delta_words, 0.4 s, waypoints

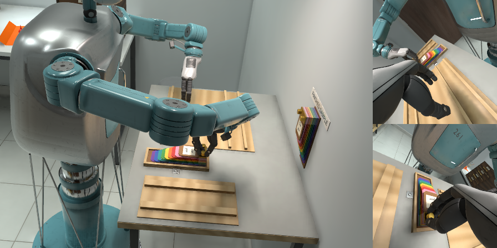R 109 747 954, 0 100 -1, -80 1 60, 7, tips 15 32 124, 24 55 124, 6 53 125. L 52 710 1245, 0 100 0, 5 0 100, 65, tips 15 -7 124, 21 -87 125, 4 -87 125. Base. Camera 808, 4 56 83, 100 -7 0

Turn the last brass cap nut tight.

R tipaway 1 cw 50 close 7t502513496i498493497m499492496 L right 0 open 1t500500500i500500500m500500501 B500500500
